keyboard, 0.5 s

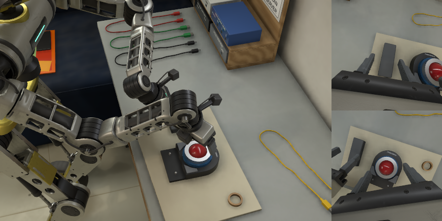R 96 948 754, 24 94 23, 74 -2 -67, 88. L 55 997 900, 62 76 18, 28 0 -96, 66. Base. Camera 1055, 0 74 68, 100 -1 0

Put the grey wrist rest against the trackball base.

R> a51 r26 s93 k3 q6 l19 z22 L> a1 f19 s6
